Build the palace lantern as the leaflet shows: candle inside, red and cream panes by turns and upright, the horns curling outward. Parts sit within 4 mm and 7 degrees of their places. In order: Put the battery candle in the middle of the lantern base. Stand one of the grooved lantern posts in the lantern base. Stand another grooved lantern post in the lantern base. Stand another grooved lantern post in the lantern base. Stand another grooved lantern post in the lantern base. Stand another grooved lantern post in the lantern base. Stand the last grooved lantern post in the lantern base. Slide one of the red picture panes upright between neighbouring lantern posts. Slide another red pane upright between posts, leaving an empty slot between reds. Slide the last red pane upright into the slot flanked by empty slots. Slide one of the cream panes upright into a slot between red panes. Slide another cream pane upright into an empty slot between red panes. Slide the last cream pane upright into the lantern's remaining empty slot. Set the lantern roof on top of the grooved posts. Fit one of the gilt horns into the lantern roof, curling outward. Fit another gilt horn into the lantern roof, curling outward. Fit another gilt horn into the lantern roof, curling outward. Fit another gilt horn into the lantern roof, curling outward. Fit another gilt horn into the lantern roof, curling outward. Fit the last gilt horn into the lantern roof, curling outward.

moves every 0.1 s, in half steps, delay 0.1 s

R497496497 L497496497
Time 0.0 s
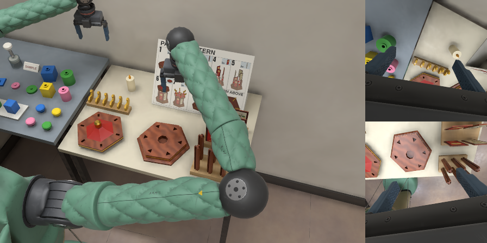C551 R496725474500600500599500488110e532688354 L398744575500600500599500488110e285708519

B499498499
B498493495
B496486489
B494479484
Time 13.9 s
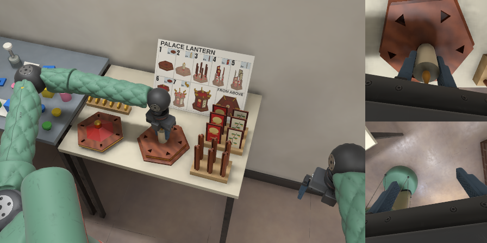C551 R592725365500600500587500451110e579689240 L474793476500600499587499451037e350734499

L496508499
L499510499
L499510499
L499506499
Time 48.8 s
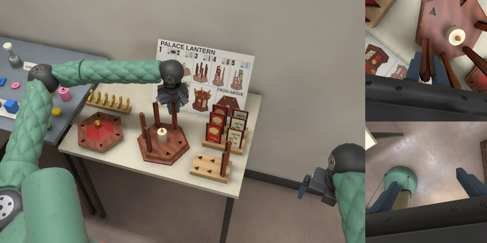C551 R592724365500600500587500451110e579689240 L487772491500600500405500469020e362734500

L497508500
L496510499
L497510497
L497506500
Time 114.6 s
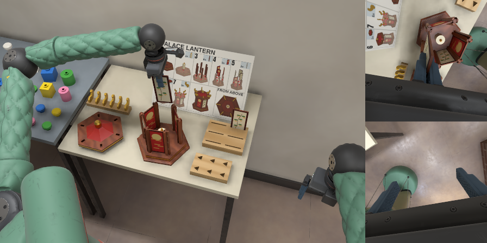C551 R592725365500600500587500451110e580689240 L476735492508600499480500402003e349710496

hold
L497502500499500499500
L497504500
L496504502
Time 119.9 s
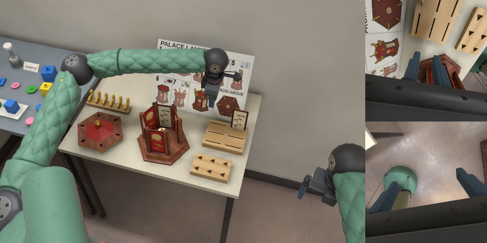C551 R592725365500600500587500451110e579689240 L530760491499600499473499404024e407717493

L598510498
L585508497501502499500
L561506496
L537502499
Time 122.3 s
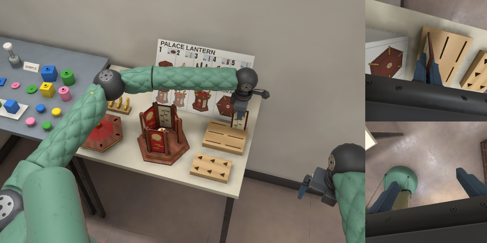C551 R592725365500600500587500451110e579688240 L554782491500600500471500404003e427728487

hold
L497482500
L497468500
L494448495499492499500
L488434489500482497500e501474496
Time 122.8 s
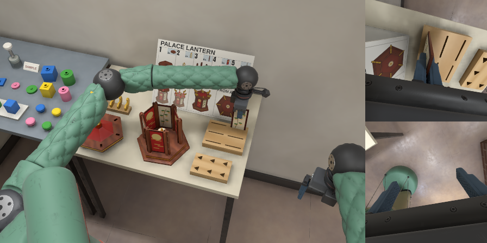C551 R592725365500600500587500451110e579689240 L554778491500600500471500404003e426726487

L466426472499472499500e482462502
L445428457499464499500
L431434444500466497500
L427440440499470499500
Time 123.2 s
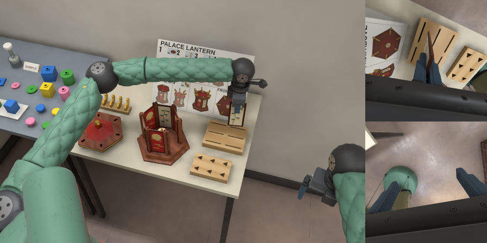C551 R592724365500600500587500451110e579689240 L544762483503600501496501400003e416717490

L426442442499470499500e448468512
L422444446499466499500
L418442451500464497500
L412444457499462499500
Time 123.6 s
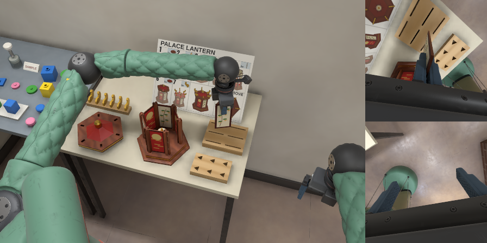C551 R592725365500600500587500451110e579689240 L530752473504600501517501401003e401710493

L410442468499462499500e434468507
L407444477500464497500e428466504
L406444484500466497500e427472503
L403446487499468499500e422476501
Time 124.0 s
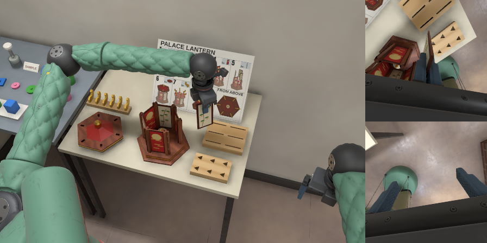C551 R592725365500600500587500451110e579689240 L509739466506600503545500411003e384702494

L401448492500468500500e419476499
L401454495501466499500e419478496
L418476497501462499500
L439498498501462499500
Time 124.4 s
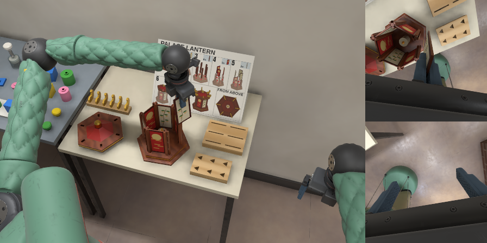C551 R592724365500600500587500451110e579689240 L491730465507600505563500423003e366697493

L466518498500474500500
L489524500500490500500
L497518500
hold
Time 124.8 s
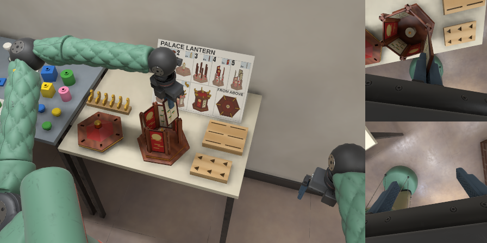C551 R592725365500600500587500451110e580689240 L486735465506600507575500434003e362698493

hold
hold
hold
L499500499
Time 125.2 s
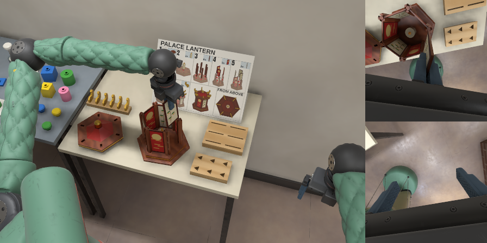C551 R592724365500600500587500451110e579689240 L485735465506600507575500433003e361698493

L499504499
L497506497
L496506499499500499500
L494506497
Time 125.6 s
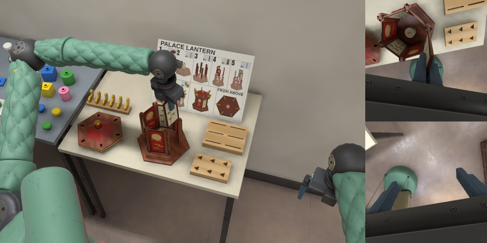C551 R592725365500600500587500451110e579689240 L485736465506600506575500433003e361699494

L494506497
L494508497
L496508496
L496508496
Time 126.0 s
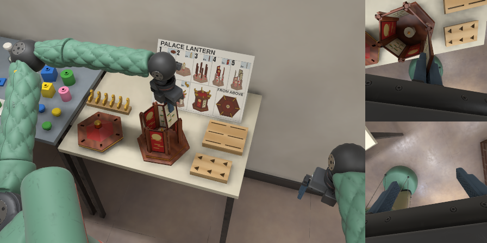C551 R592725365500600500587500451110e579689240 L485738464506600506575499433003e361701494

L497508500499500501500
hold
L497500500
hold
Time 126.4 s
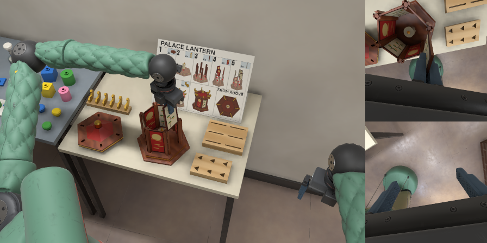C551 R592725365500600500587500451110e579689240 L485740464505600505575499433003e361701494

hold
L499504501497498503500
L502512504495498506500e519506504
L504522507493500507500e523512505
L504528507492500506500e521518506
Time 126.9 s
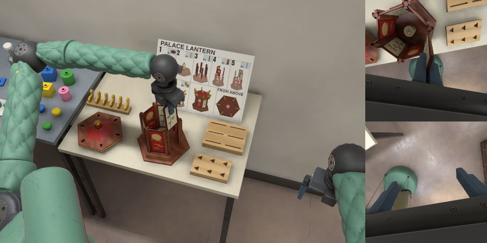C551 R592724365500600500587500451110e580689240 L485742465503600503575500434003e363702495

L502546504
L497560500499500501500
L496568499
L499570499
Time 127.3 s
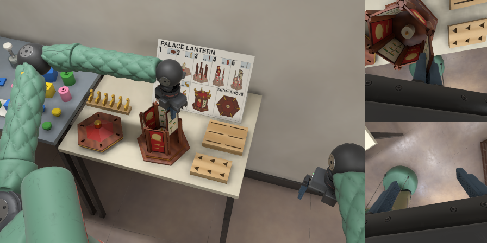C551 R592725365500600500587500451110e580689240 L486755466500600500575500434003e364709497

L499570499e509536508
L497570497e506536508
L497560497e507532507
L497546500
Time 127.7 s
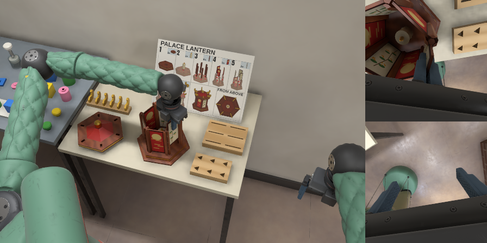C551 R592725365500600500587500451110e579689240 L486769465500600500575500434003e364715498

L497532500
L497520500
L497510497
hold
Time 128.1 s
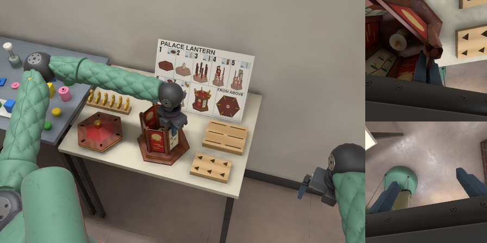C551 R592725365500600500587500451110e579689240 L486775466500600500575500434003e364718499

hold
hold
L497500500497500500521
hold
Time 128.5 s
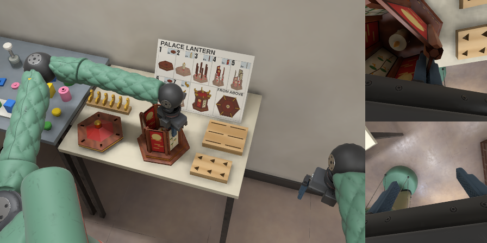C551 R592725365500600500587500451110e579689240 L486775466500600500575500434003e364718499

L499500499500500500500
hold
hold
hold
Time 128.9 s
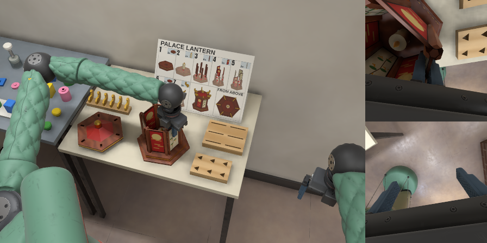C551 R592725365500600500587500451110e579689240 L486776466500600500575500434024e365718499

hold
L496496499
L496490499
L497476500
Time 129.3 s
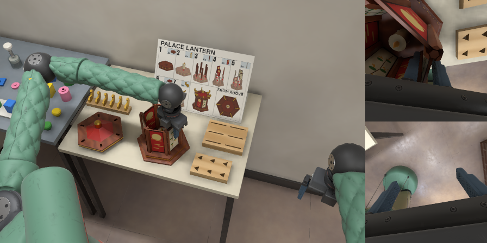C551 R592724365500600500587500451110e579689240 L486775466500600500575500434024e364718499

L499454499
L499426499e505466494
L483414503e491462492
L457416512e464470491
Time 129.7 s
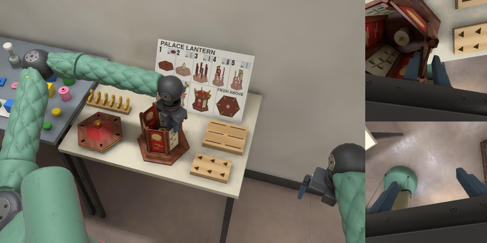C551 R592725365500600500587500451110e580689240 L485762466500600500575500434024e363711497

L426438521e432486491
L405468529e410502491
L395498531499500501526e402520491
L395512531e402528488
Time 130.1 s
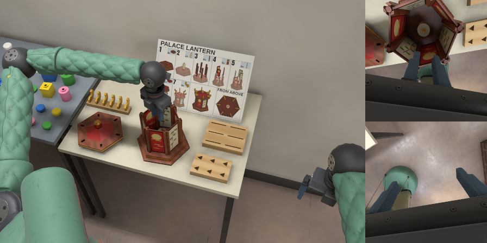C551 R592724365500600500587500451110e579689240 L464755472500600499575500434025e343711495

L399520529e400530484
L395526531500500500500e396532477
L395526531
L395526531
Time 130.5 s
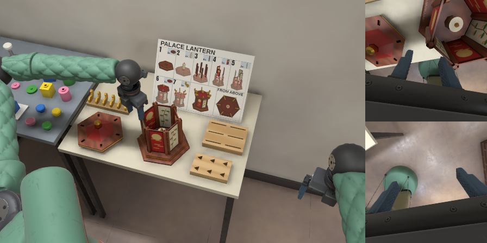C551 R592724365500600500587500451110e580689240 L446760478500600499575499434050e320717490

L396528529
L399530529
L399534529e411534455
L402538529e416530452
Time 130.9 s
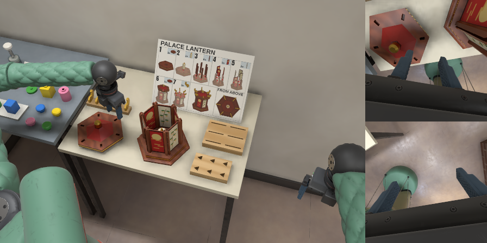C551 R592724365500600500587500451110e580689240 L424767485500600499575499434050e299725481

L408546526e422534452
L419554523e432536456
L443552518e455528469
L468540511e477514484
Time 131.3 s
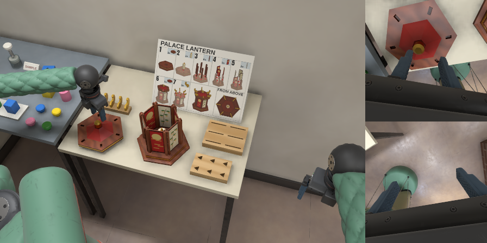C551 R592724365500600500587500451110e580689240 L407778490500600499575499434050e283732471

L489524503e499510499
Le503504503
hold
hold
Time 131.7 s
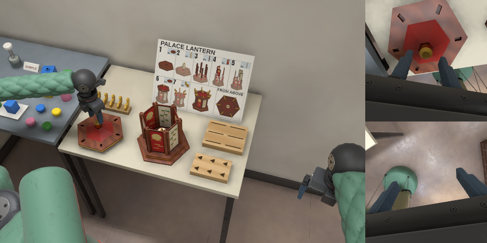C551 R592725365500600500587500451110e580689241 L406781490500600499575500434050e282733470

hold
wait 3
L500500497
hold
L499498499
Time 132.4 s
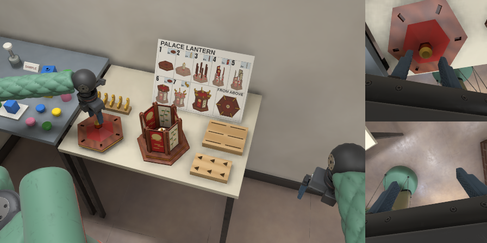C551 R592724365500600500587500451110e580689241 L406782490500600499575500434050e282733470

hold
L497500500
L497518500
L496538499
L496546499
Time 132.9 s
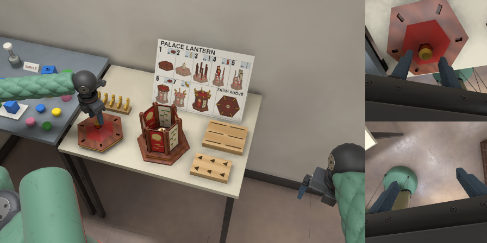C551 R592724365500600500587500451110e580689241 L406786490500600499575500434050e282734470

L499542499
L499524499
L499508499
hold
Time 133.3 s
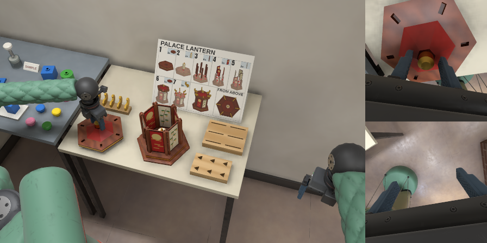C551 R592724365500600500587500451110e580689241 L406792490500600499575500434050e282736470

L499498499501500499460
L499498499500500500460
L499498499500500500460
L499496499500500500460
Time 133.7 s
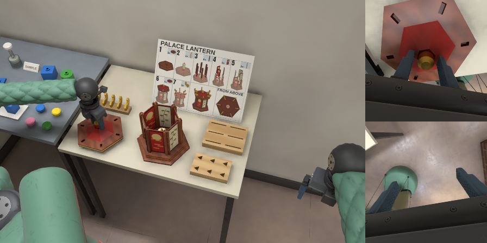C551 R592724365500600500587500451110e580689241 L406792490500600499575500434027e282736470

L499498499500500500473
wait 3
L497484500
L497466500
L500438500
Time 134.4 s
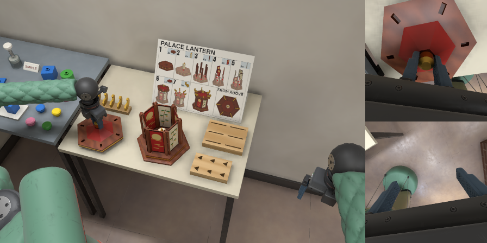C551 R592725365500600500587500451110e580689241 L406790490500600499575500434027e282736470

L501412499e510472507
L504398498501498499500e519466509
L508390500e522462512
L516390501500498500500
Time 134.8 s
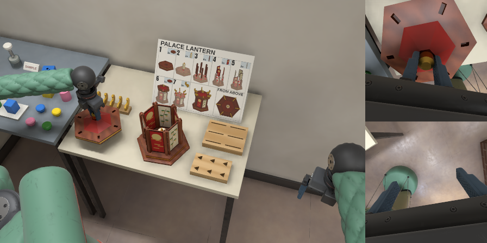C551 R592724365500600500587500451110e580689240 L407769490500600500576500435027e283729470

L523390502500496500500
L534396504
L548404507501496501500
L568422509e579452544
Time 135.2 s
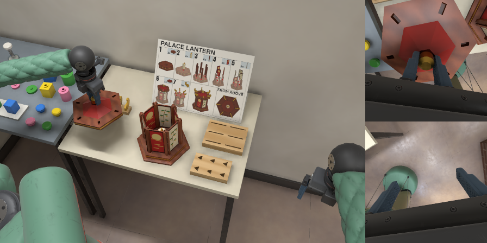C551 R592724365500600500587500451110e580689241 L413750491500600500577500436027e293721476

L587442510501496499500e589452545
L598464506501496499500e597462546
L602478502e601470544
L603484492500498500500e606472541
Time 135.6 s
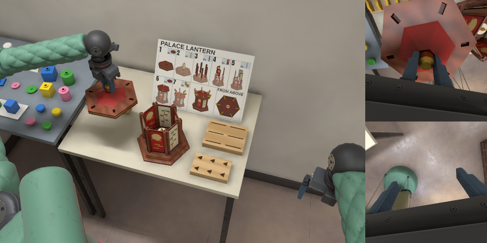C551 R592725365500600500587500451110e580689240 L432740493500600500579500439027e312712485

L601484479e602472534
L596484467501496499500e599474529
L593484456e599474523
L590486450e600474519
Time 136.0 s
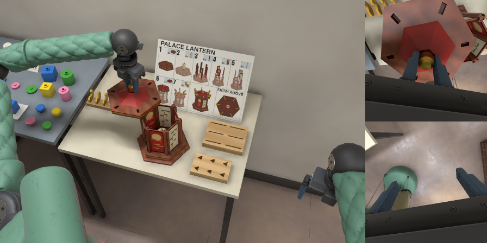C551 R592725365500600500587500451110e580689240 L454737488500600500580500441027e333706491

L586492449500498500500e597480516
L573508453e583492514
L551524466500498497500e561504510
L526530481
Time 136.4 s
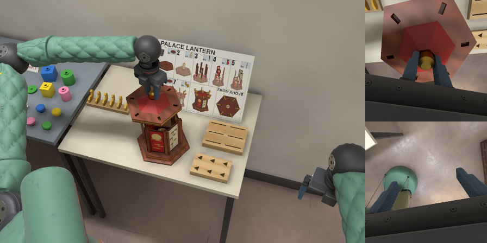C551 R592725365500600500587500451110e579689240 L473739477500600500581500442027e349703494

L505526494500498500500
L497514497
L497502497500500500500
hold
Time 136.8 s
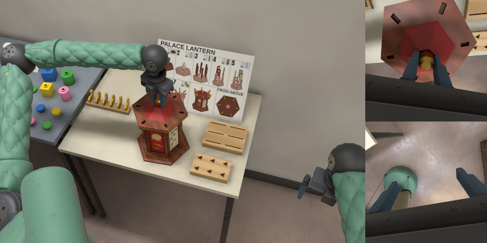C551 R592724365500600500587500451110e579689240 L474743477500600500582500442027e351704494

L497496500
hold
hold
L494496500
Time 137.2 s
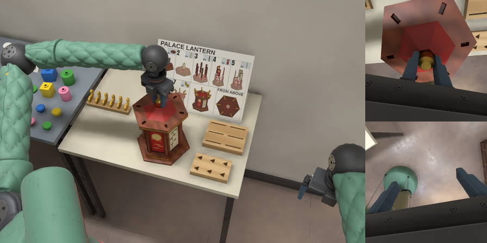C551 R592725365500600500587500451110e579689240 L474743477500600500582500442027e350704494

hold
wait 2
L496496499
L496500499
L497504497
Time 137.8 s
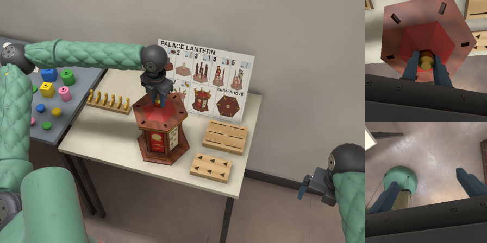C551 R592725365500600500587500451110e580689240 L474743477500600500582500442027e350705494

L499504499499500499500
L499504499
L497504500
L497506497
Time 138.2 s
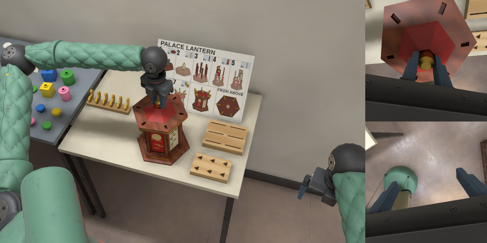C551 R592725365500600500587500451110e579689240 L474745477500600500582500442027e350706495

L497506497
L497506500
L497504500
L497506500
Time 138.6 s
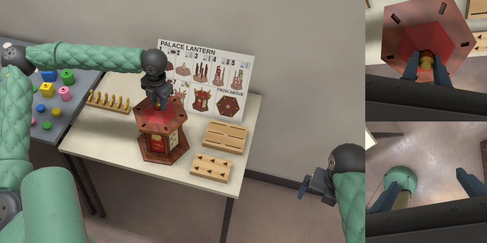C551 R592725365500600500587500451110e580689240 L474748477500600500582500442027e350707495

L497506497
L497504497
hold
L497496500
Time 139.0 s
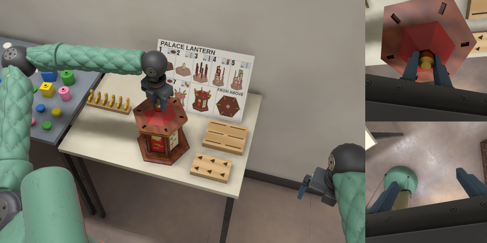C551 R592725365500600500587500451110e580689240 L474749476500600500582500442027e350708495

hold
hold
L497498500500500500523
hold
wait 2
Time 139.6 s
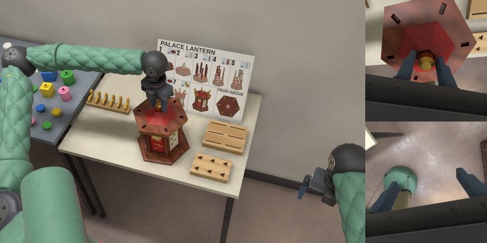C551 R592725365500600500587500451110e580689240 L474749477500600500582500442050e350708495

hold
hold
L499490499
L499476499
L492456506500498500500e504482496
